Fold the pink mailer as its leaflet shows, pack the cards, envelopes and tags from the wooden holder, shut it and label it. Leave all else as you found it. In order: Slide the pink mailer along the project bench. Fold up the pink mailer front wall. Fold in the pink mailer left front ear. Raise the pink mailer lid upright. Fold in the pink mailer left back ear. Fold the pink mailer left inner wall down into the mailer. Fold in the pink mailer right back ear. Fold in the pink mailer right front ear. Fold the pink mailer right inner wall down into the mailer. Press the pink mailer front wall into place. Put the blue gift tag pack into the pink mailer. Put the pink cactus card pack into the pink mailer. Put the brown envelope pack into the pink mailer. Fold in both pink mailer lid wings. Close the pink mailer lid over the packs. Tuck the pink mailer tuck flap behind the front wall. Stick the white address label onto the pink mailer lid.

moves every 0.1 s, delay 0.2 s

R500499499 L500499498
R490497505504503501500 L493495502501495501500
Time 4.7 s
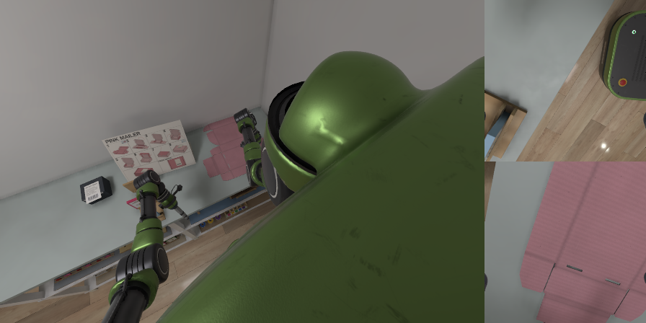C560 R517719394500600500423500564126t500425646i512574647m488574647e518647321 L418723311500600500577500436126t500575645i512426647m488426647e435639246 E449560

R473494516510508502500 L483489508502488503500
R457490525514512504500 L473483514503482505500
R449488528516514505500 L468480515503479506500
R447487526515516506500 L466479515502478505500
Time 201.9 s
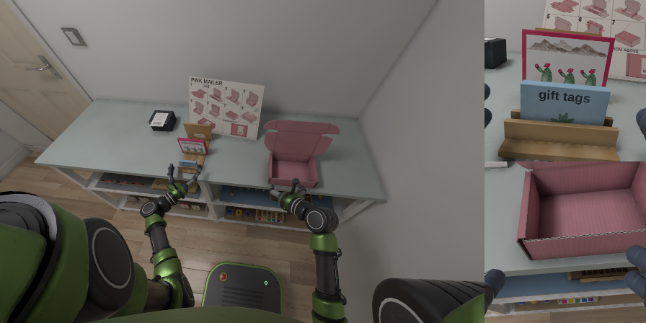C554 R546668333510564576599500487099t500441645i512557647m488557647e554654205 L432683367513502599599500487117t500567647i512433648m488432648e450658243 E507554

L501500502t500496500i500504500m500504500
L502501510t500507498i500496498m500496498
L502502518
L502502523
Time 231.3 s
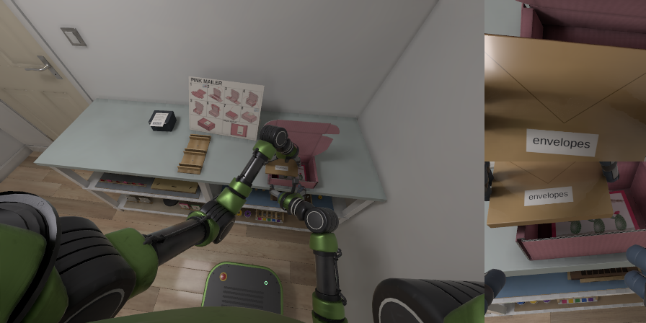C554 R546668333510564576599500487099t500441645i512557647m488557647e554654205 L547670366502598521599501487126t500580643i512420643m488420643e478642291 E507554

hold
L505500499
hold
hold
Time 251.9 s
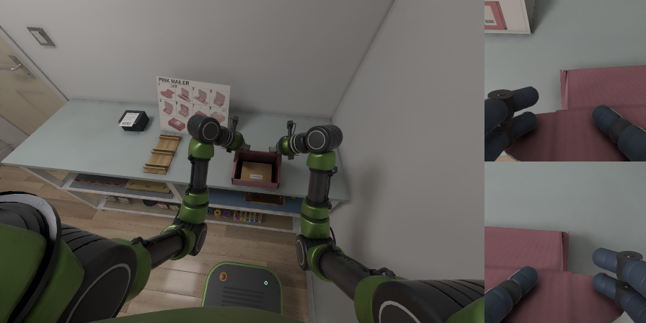C554 R543640359509584554599490500044t500469646i512531647m488530647e555652269 L493640366506584555596510475044t500531646i512470646m488469646e456652283 E507554

R497529470506502500500 L496529470506499499500
R497531472507501500500 L497531472507499499500
R497534475509501500500 L497534475509499498500
R497537478511501500500m500500499 L498536478511499498500
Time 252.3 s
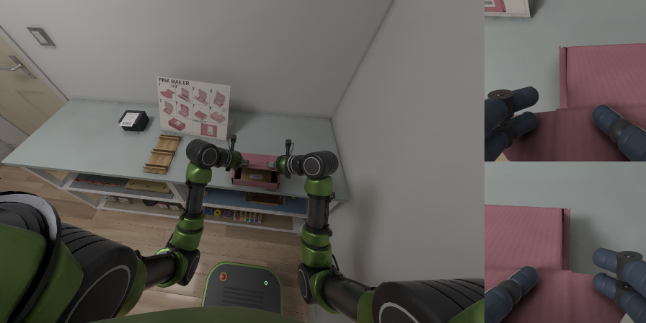C554 R542650349510580559599490497044t500469646i512531647m488530647e555657250 L492650356506580560597510477044t500531646i512470646m488469646e451657265 E507554

R498538480513501499500 L498537480512499498500
R498538483514500499500 L498538483513500498500
R499537486514500499500 L498537486514500497500
R499533490513500501500 L498533490513500496500
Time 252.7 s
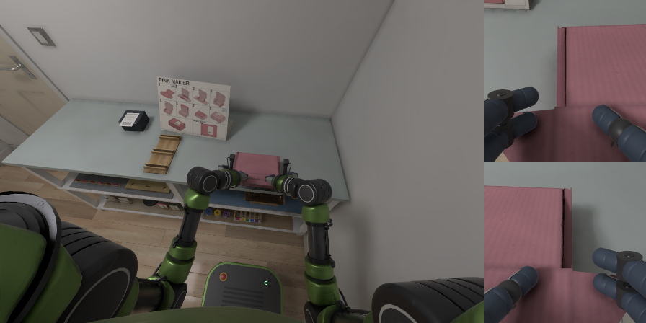C554 R541663342511571569599490494044t500469646i512531647m488530646e556658228 L491663349507572569597511480044t500531646i512470646m488469646e444658244 E507554

R500528493511500504500 L498528493510500493500
R501520496508499509500 L498520497506501489500
R502513499506498515500 L498514499502502484500
R502508500504496519500m500500501 L498508501499504480500m500501500
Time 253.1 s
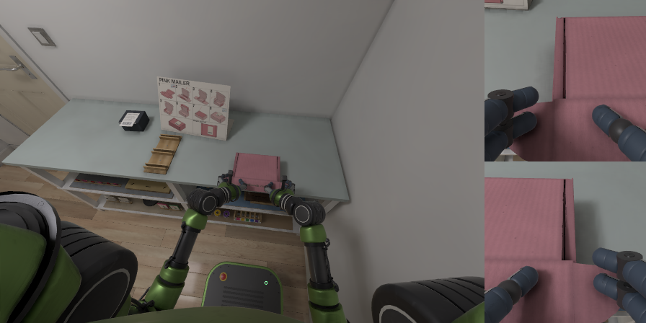C554 R540674340510561579599493493045t500469646i512531647m488530646e557656211 L491674346511561579598508481045t500531646i512470646m488469646e438656228 E507554

R502507501503495521500 L498507501498504479500
R502506501503495522500 L499506502498505478500
R501507502503495522500 L499507502498505478500
R501508502503495522500 L500507502497505478500
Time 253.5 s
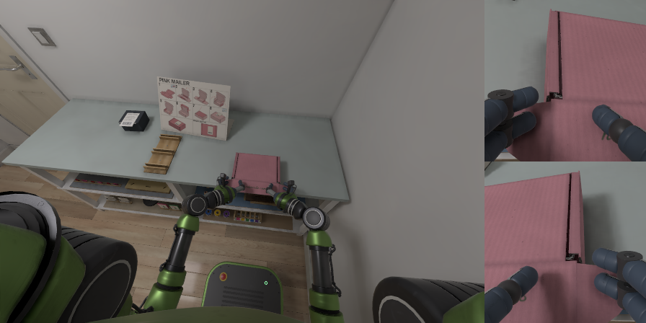C554 R541677340494557582599514497045t500469646i512531647m488531647e553655208 L490677346527557577596486477045t500531646i512470646m488469646e440655223 E507554

R500508502502495522500m500498500 L501508502497505478500m500502501
R499509502502496521500 L501509502497505479500m500502501
R499510502502496518500 L501510501498504481500
R499508501502497512500 L501507501
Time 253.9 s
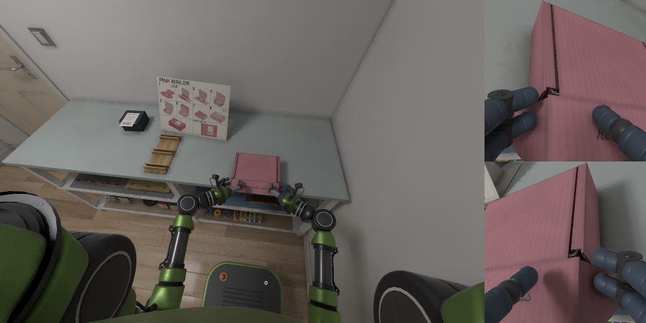C554 R541679340475550583592540504045t500469646i512531647m488531647e550655211 L491679347545550573588461473045t500531646i512470646m488469647e444655224 E507554

L501504500500501494500m500502500
Rm500498499
hold
Rm500499499 Lm500501499
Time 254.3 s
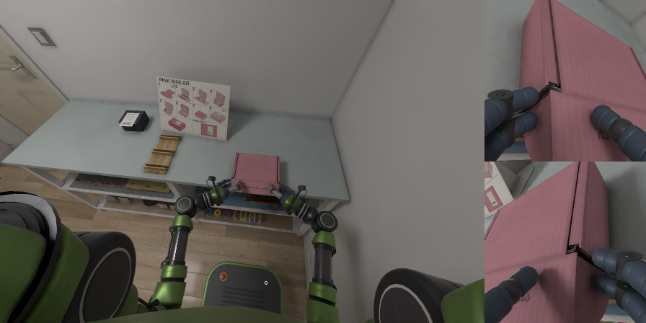C554 R540681340466544583585551507045t500469646i512531647m488531647e549656213 L491681347554545571581449471044t500531646i512470646m488470647e446656226 E507554

hold
L500501500
R499502500 L500502500
R499504500 L500504500
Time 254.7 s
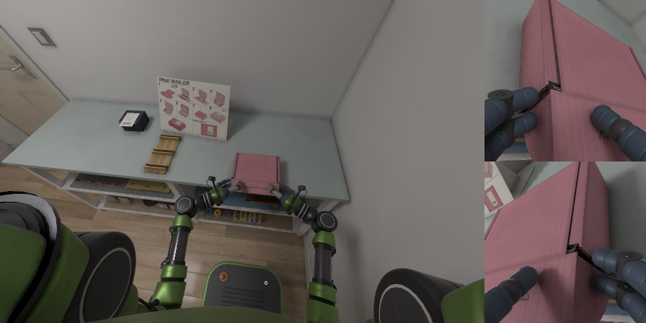C554 R540681340466544583585551507044t500469646i512531647m488530646e549656214 L491681347554544571581448471044t500531646i512470646m488470646e446656226 E507554

R499506500m500500501 L500506500
R500507500 L500507500
R500507501 L500506501m500500501
R500507501500500501500 L500506501500500499500
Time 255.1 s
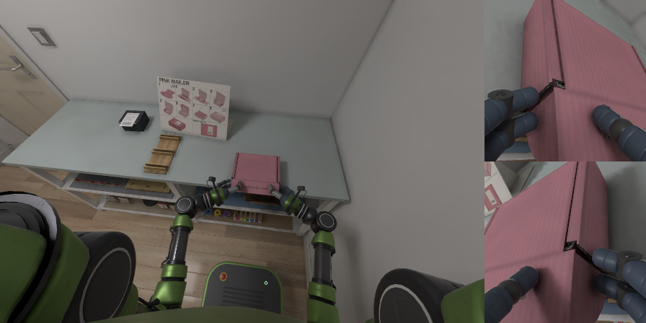C554 R540683341466544583585551507045t500468646i512531647m488530646e549656214 L491683347554544571581448471044t500531646i512470646m488471646e446656227 E507554

R500506501500500503500 L500506501499501497500
R499506501500499505500m500498500 L501506501499501495500
R499505502500499506500 L501505502499502494500
R499505502500499507500t500502500 L502505502499501494500t500498500
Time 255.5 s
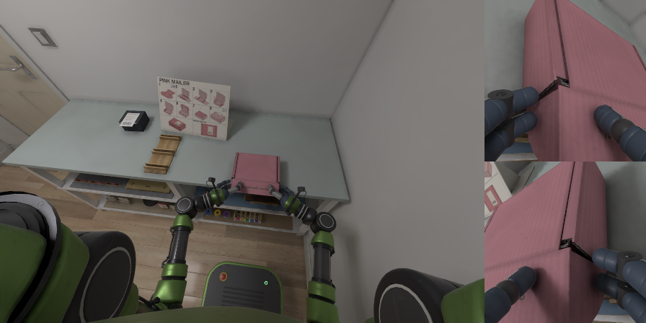C554 R540684341465543583585553508047t500467646i512531647m488531647e549656215 L491684348555543571580447471046t500533646i512470646m488470647e446656228 E507554

R499505502500499506500 L501505502499501494500m500500499
R498505502500499505500t500503500 L502504501499501495500
Rt500503499m500498499
R499502501499500500500 L501502500499500501500t500497500
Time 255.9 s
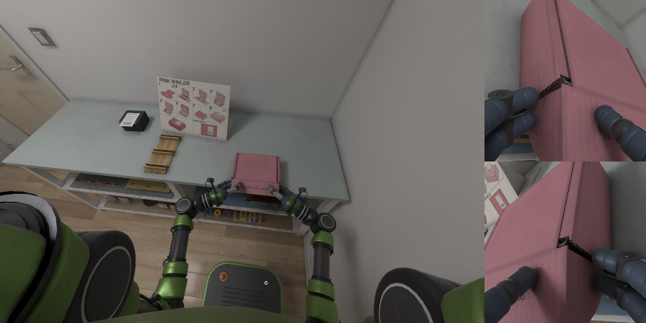C554 R540685341460539583579560510046t500467646i512531647m488531647e549657217 L491685348560539570574440470047t500533646i512470646m488469647e446657230 E507554

R499500500499501494500t500504499 L501500500500499506500t500496499i500501500m500502500
R500498500498502490500t500502500i500499500m500499500 L500498500501498511500t500494499i500504500m500505500
R500497499498503486500t500505499i500496499m500496499 L500497499501497513500
R500497499498503487500t500506499i500495499 L500497499501497513500
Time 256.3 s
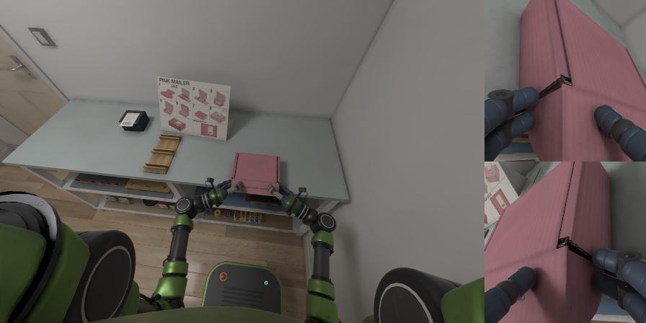C554 R540685341461540583580559510046t500467645i512531647m488531646e549657217 L491685348559540570575442470046t500533645i512470646m488468646e446657230 E507554

R500498499499503490500 L500498499501498510500
R500500500499502494500m500498500
R501503500 L499503501500499503500
R501505501i500499500m500498500 L500505501
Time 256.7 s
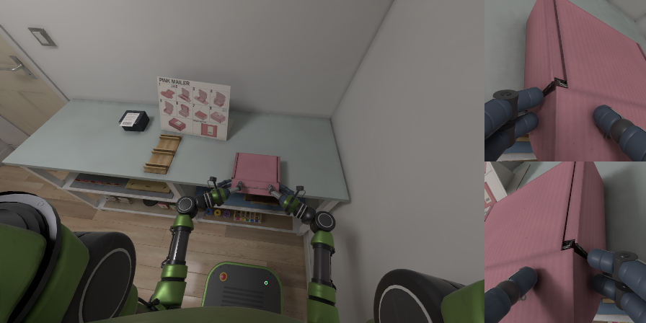C554 R540683341469546583588548506042t500468645i512526646m488528646e549656214 L491683348552546572583452471042t500532645i512474646m488471646e446656227 E507554

Rt500504500i500501500m500499500 Lm500501500
R501503501 L500503501t500496500i500499500
R501500501t500503500m500500501 L500500501
R500499501i500503500m500501500 L500498501t500497500m500499500
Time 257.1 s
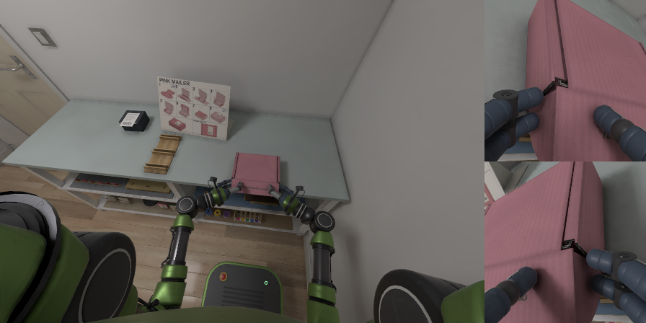C554 R540684341470547583588547506041t500468645i512526646m488528646e549656214 L491684348551546572584453471042t500532645i512474646m488472646e445656227 E507554

R500499500t500502500 Lt500498500i500497500
R500500500m500502500 L500500500500500502500
R501503500500500498500 L500503501
R501505501500501497500t500501501i500502501m500502501 L500505501500499503500t500499500i500498500m500499500
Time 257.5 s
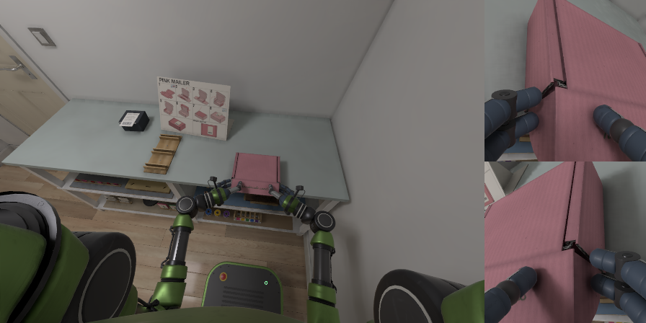C554 R540683341470547583588547505043t500468645i512528646m488528646e549656213 L491683347551547572584453472043t500532646i512473646m488471647e445656227 E507554

R501506501499501495500t500501500 L500506501500499505500
R500506501499501495500m500501500 L500506501500499505500
L500505501500499504500
Rt500503500
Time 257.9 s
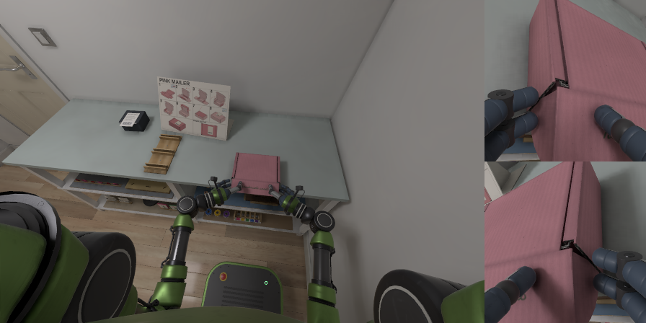C554 R541684341472547583589545505046t500467646i512530647m488530647e549656213 L491684348549548573585456472046t500533646i512470646m488470647e445656227 E507554

Rt500503500
R500504501t500504500 Lt500497499
Lt500496499
R500502501498501496500
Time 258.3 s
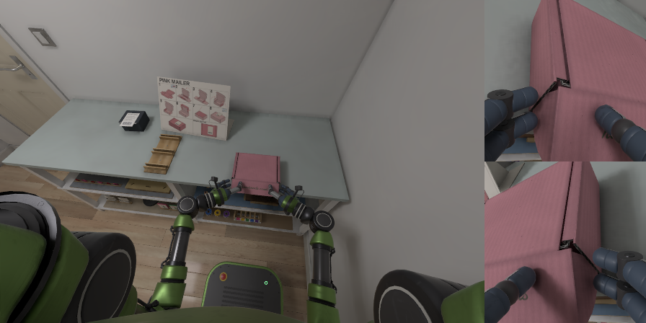C554 R540684341473548583590543505047t500467645i512531647m488530646e550656213 L491684348548548573586458472046t500533646i512470646m488470647e445656227 E507554

R499497500495502489500t500505500 Lt500495500
R498491499492503483500
R499487498491504480500t500505500 Lt500495500
R499484499491504479500
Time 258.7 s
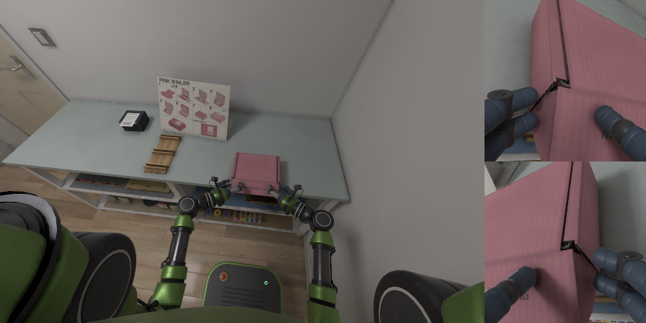C554 R540683341477552582593537503046t500467646i512531647m488530646e550656213 L491684348548549573586458472046t500533645i512470646m488470647e445656227 E507554

R498481501490503479500t500501500 Lt500494500
R495478504489502480500t500498500
R490477509488502482500t500497500
R485478516489502485500 Lt500493499
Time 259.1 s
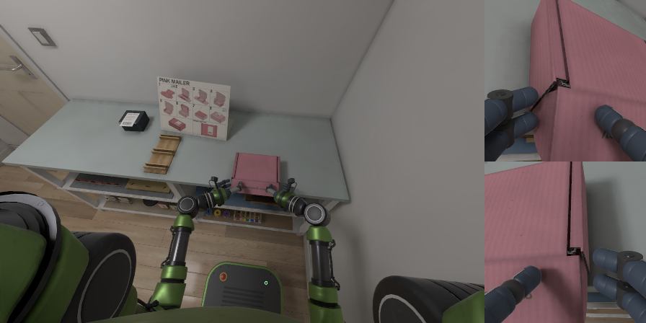C554 R540678340494565576599513496042t500471646i512531647m488530646e553656212 L491684348548548573586457472046t500533646i512470646m488470647e445656226 E507554

R477484524490502489500
R470491531491501492500
R464497536492500495500
R461500538494500496500 Lt500493499
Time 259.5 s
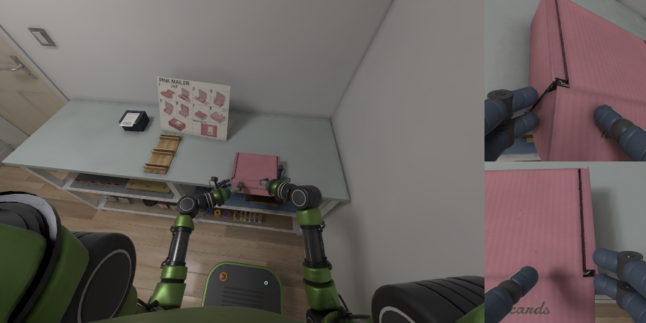C554 R534672346507574567600496494045t500469646i512531647m488530646e556658225 L491684348548548573586457472046t500533646i512470646m488470647e445656226 E507554

R460501539494500497500
R460502538495500498500
R462502537495499498500
R466506532496499498500 Lt500492499
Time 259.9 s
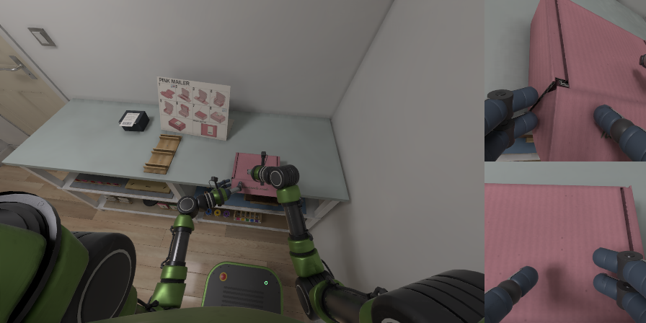C554 R522672359512579560599490494045t500469646i512531647m488530646e553658244 L491684348548548573586457472045t500532646i512470646m488470647e445656226 E507554

R475510524497499499500
R485515515498500500500
R494517507499500500500
R498516502
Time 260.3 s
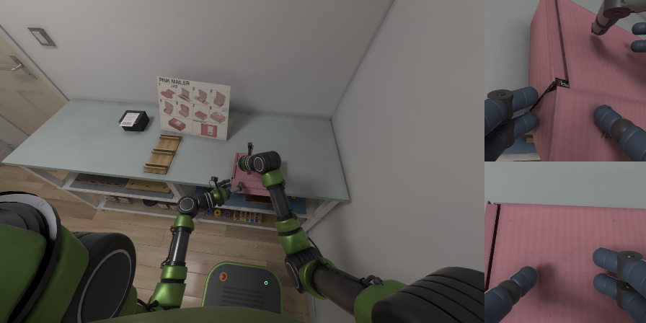C554 R512674369513581556599488495045t500469646i512531647m488530646e547655259 L491684347548548573586457472046t500533646i512470646m488470647e445656226 E507554

R500513499 Lt500491499
Rt500497501
Rt500496501
Rt500495502
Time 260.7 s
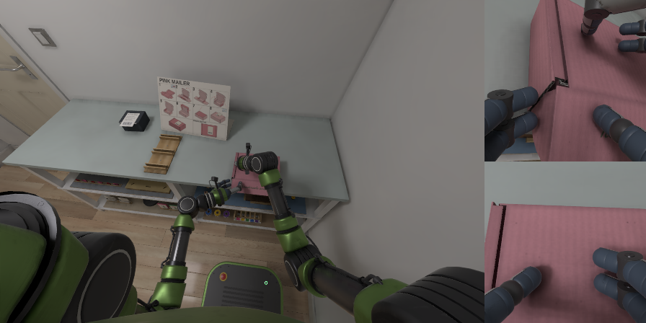C554 R509677372512581557599489495042t500472644i512531647m488531646e547655262 L491684348548548573586457472045t500532646i512470646m488470647e445656227 E507554

Rt500494502
Rt500493502m500499501 L500504500499500504500t500492498
L500503496498499509500
Rt500492502 L501502493497498513500
Rm500499501 L501503492497497516500
Rt500491503 L501505493497497517500
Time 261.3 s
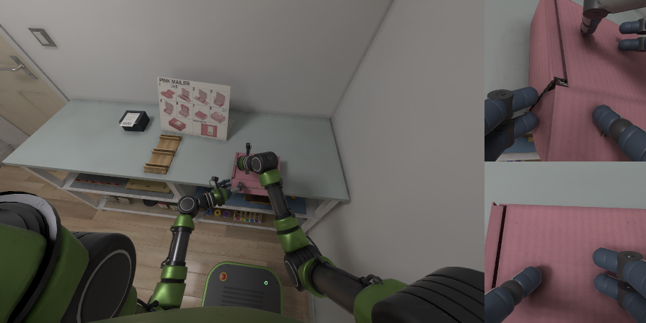C554 R509676372512581557599489495042t500472645i512531647m488531646e547655261 L491684348546550573587460472044t500531645i512470646m488470647e445656226 E507554

R502512498t500490503 L500508495497497518500
L500511498498497518500t500496500
Rt500489502 L500512501498497518500t500497500
L501512504500497517500t500498501
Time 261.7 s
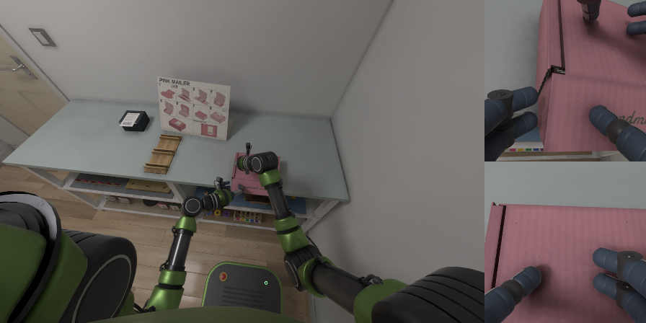C554 R509676372512581557599489495042t500471645i512531647m488530647e547655261 L491684345534559573594475476041t500528644i512470646m488470647e442655224 E507554

R500513498t500489502 L501511507502498516500t500500501
L501511509505499515500
Rt500488502 L501512512507499515500t500502501
R500513497 L502513514508499513500t500503501
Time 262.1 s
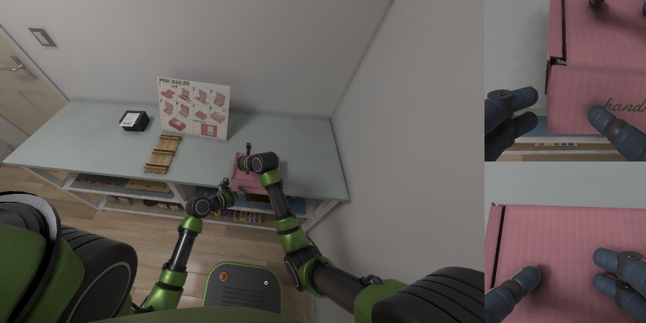C554 R510676372512581557599489495042t500471646i512531647m488530647e547655261 L491686345522564574597491479040t500527644i512470646m488470647e439655225 E507554

L502511516507499511500
Rt500487502m500501500 L502508516506500508500t500504502
Rt500486501 L501505515t500505502
L501503513t500506502
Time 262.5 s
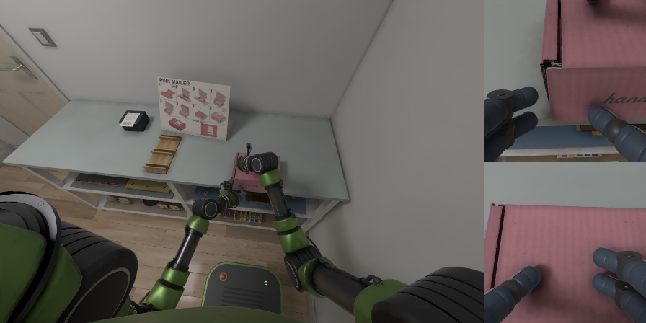C554 R510676372512581558599489494042t500471646i512531647m488530647e547655261 L491689348512560579597509479040t500527644i512470646m488470647e437655227 E507554

L501502510
Rt500487501m500501499 L500501507t500506501
R501513497 L500500503t500507501
R501512498 L499500498
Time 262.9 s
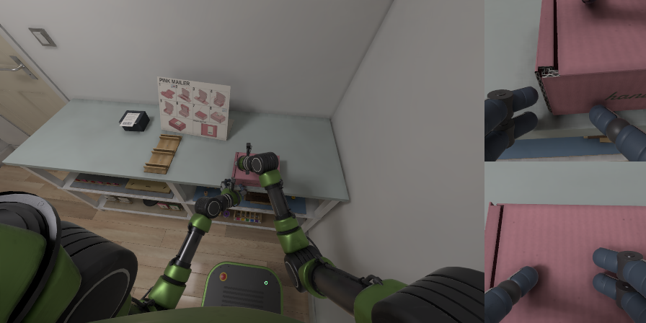C554 R510676372512581558599489494045t500468645i512531647m488530647e547655261 L492691350510558581597514478042t500529645i512470646m488470647e438656229 E507554

R501512499 L499499491
Rm500500501 L498498487t500504501
R500512499 L498498489500499500500t500498500
Lt500497499
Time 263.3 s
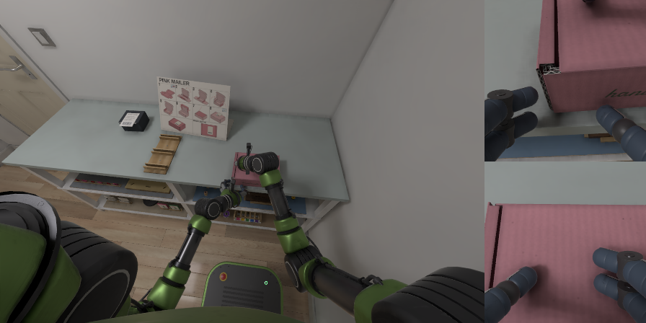C554 R509676371511581557599490495046t500468645i512531647m488531646e547655260 L491690348509558581597514479048t500535646i512470646m488470647e437656228 E507554

Rt500489502 Lt500496499
hold
L500501501
hold
Rt500489503 L500501501
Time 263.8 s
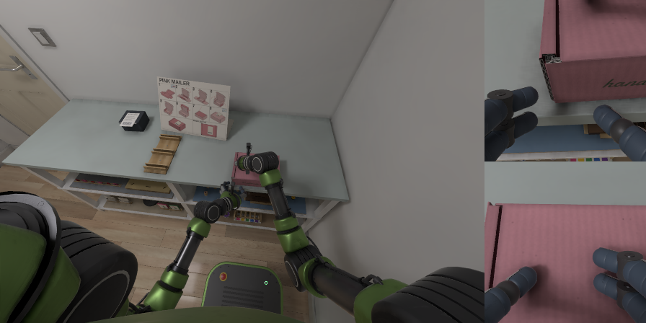C554 R509676371512581557599490495046t500468645i512531647m488531647e547655261 L491690347509557581597514480045t500532646i512470646m488470647e436655226 E507554

L500502502
Rm500499500 L500502503
Rm500499500
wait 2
R501502499t500499501i500495500m500495500 L495489496t500496500i500504500m500504500
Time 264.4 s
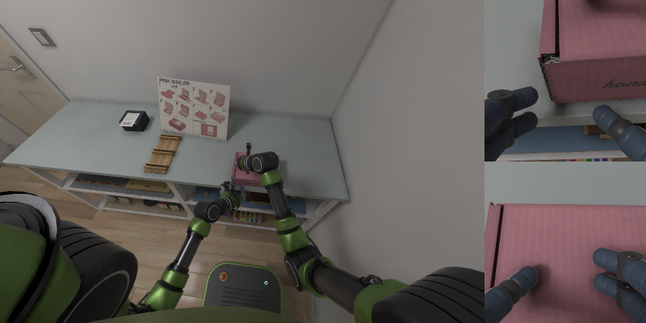C554 R509676372511581557599490495045t500469646i512531647m488531647e547655261 L491690347509557581597514480045t500532646i512470646m488470647e436655226 E507554

R503492500t500504500 L489479492500501502500t500495500m500505500
R511485501497500498500t500506500i500494500m500495500 L476474493501502505500t500495500i500504500m500505500
R522480503497500499500t500509498i500495499m500495499 L464478497502504509500t500496500i500504500
R538484506495499501500t500521492i500484495m500484495 L453483504502505512500t500492498i500506499m500506499
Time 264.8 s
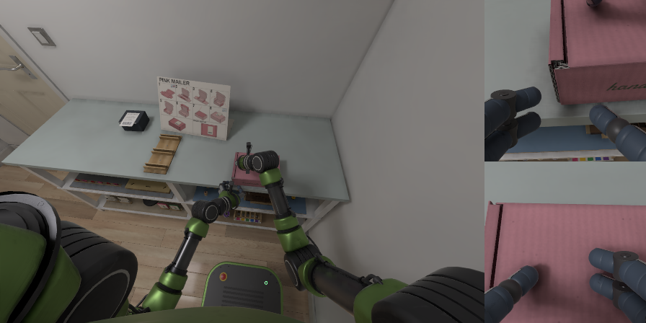C554 R510675371512582556599489495040t500470646i512527647m488527647e547654260 L489686345509558581597515479038t500528646i512473646m488474647e436654223 E507554

R551490508493498502500t500501500i500499500m500499500 L447486510502505514500t500499500i500502500m500501500
R560496511492498502500 L443487516502505515500t500493498i500505499m500506499
R563498512492499503500 L442488520502505515500t500502501i500499501m500499501
R563499512492499503500t500496501 L442488521502505515500
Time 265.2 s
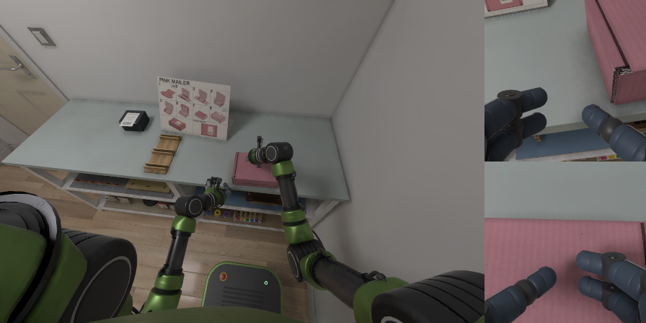C554 R523670373510586551599490497020t500482643i512519645m488519645e549653265 L473680347506556582592529474029t500523645i512477646m488477646e441654221 E507554

R562498511492499503500 L443488522502505515500t500504501
R562497511491498502500 L443488523502504515500
R562497511491498502500 L443489524502504514500m500499500
R562498512491498502500 L443489524503504514500
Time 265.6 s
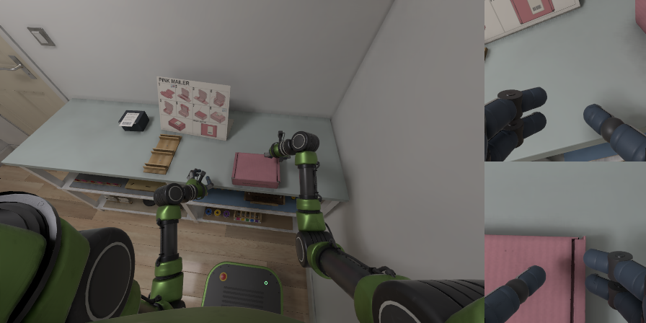C554 R542670376506590543600493499031t500475646i512523647m488523647e556651271 L455676353502555584585543470030t500524645i512477647m488477647e448656228 E507554

R562498512492499503500 L443490524503505514500
R562498511492499503500 L443490524503505514500
R561498511492499502500 L443490524503504515500
R552498509493499502500 L443491524503504515500
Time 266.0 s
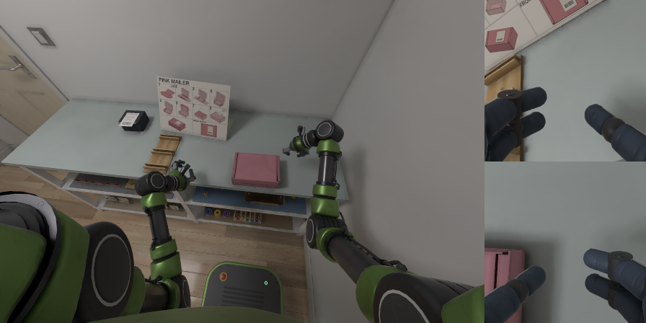C554 R563670380502594534600497502031t500475646i512523647m488524647e564645281 L436673362499552585575557467031t500525645i512476647m488476647e448658241 E507554

R540498507495499501500 L444492525503504515500
R523498503497499501500 L444493525503505514500
L443493525504505514500
R502499499 L443494524504505515500
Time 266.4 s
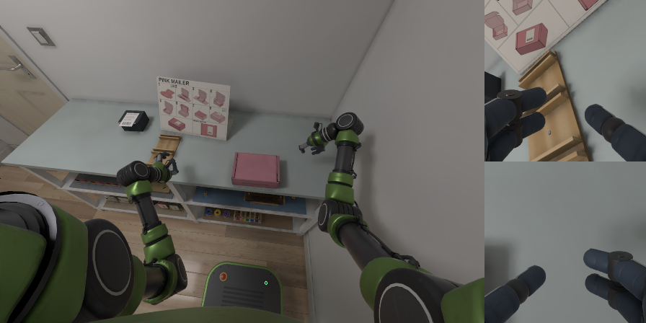C554 R583669383499597525600500504031t500475646i512523647m488524647e574638290 L414669372495547588560572465031t500525645i512476647m488476647e443658255 E507554

L442495524505505515500
L443496524505505515500
L443498524505505515500
L443500524506505516500
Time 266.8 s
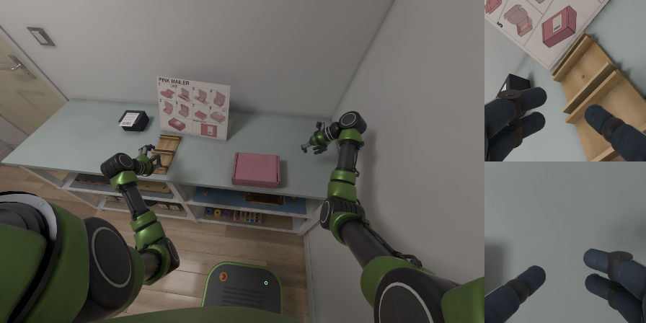C554 R585669383498597524600500504031t500475646i512523647m488524647e576636291 L397668381493542590546582465031t500525645i512476647m488476647e435656266 E507554

L443501523506505517500
L442503522507505517500
L443505522507505517500
L443509522508505517500
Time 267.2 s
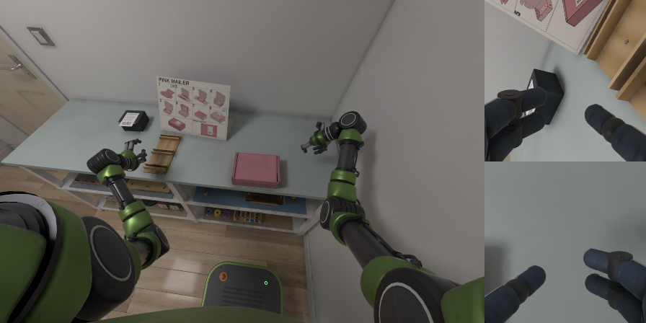C555 R585669383499597525600500504031t500475646i512523647m488524647e576636291 L377667390493534594528591469031t500525645i512476647m488476647e426652275 E507554

L446510520508504517500
L462508513506503512500
hold
hold
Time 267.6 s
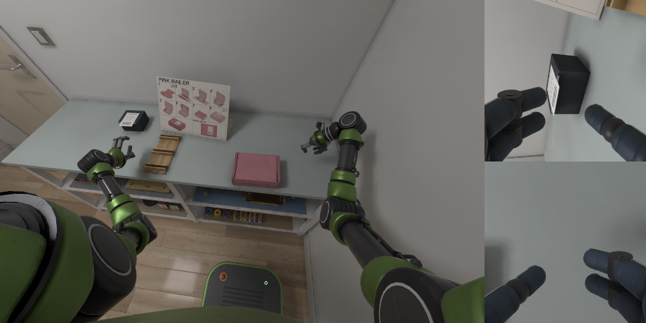C555 R585669383499597525600500504031t500475646i512523647m488524647e576636291 L355670399493523597505597478031t500525645i512476647m488476647e416647283 E507554

hold
hold
L501499499
hold
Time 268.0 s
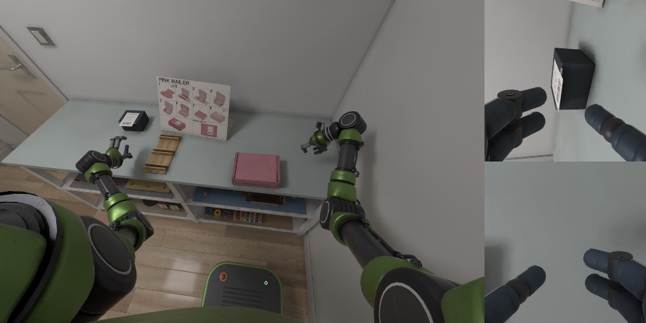C555 R585669383499597525600500504031t500475646i512523647m488524647e576636291 L352671400493521598502598479031t500525645i512476647m488476647e413645284 E507554

L501498498
R501500500
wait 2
L501498499
hold
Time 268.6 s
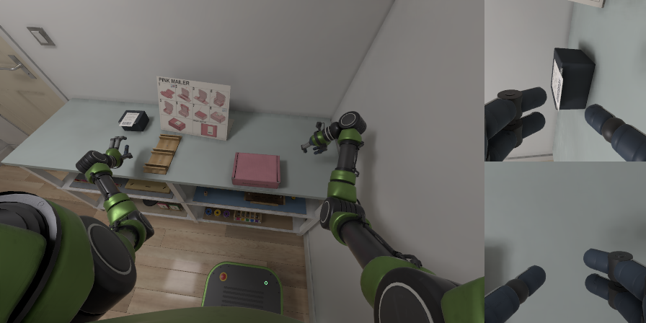C554 R585669383499597524600500504031t500475646i512523647m488524647e576636291 L352671399493521598502598479031t500525645i512476647m488476647e414645284 E507554

hold
B499503499
B498511495
B495525489
B492539483
B490550479
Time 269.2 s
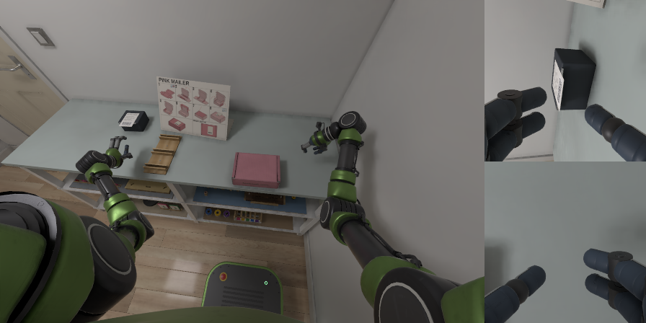C555 R584670383498597524600501504031t500475646i512523647m488524647e575636291 L352670399493521598502598479031t500525645i512476647m488476647e413645284 E507554

B489557477
B489560476
B489558476
B490551477
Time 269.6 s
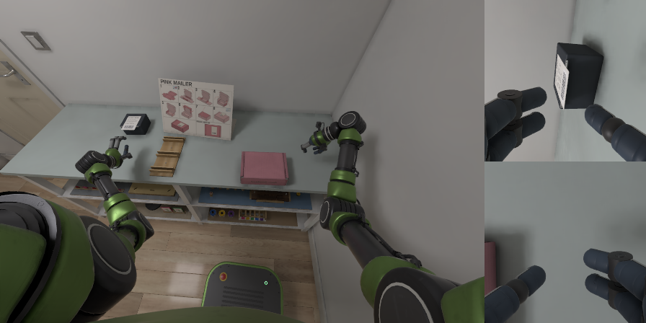C554 R584669383498597525600501504031t500475646i512523647m488524647e572636290 L352670399493521598502598479031t500525645i512476647m488476647e410645285 E507554

B492542481
B494531487
B497517493
hold
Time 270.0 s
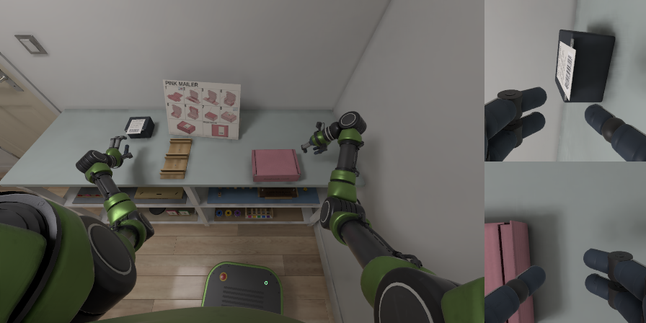C554 R586669383499597524600500504031t500475646i512523647m488524647e577636291 L353671400493521598502598479031t500525645i512476647m488476647e415645284 E507554

hold
hold
hold
hold
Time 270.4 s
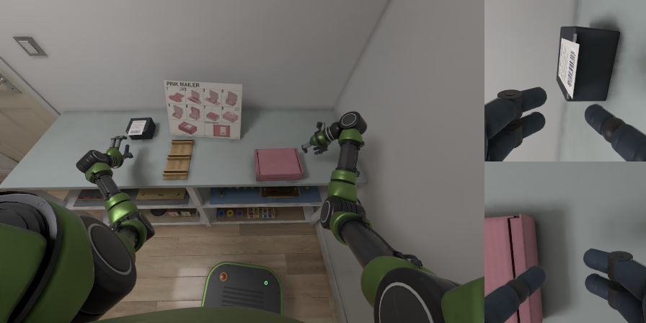C555 R586670383499597524600500504031t500475646i512523647m488524647e577636291 L353671400493521598502598479031t500525645i512476647m488476647e415645284 E507554

hold
hold
hold
hold
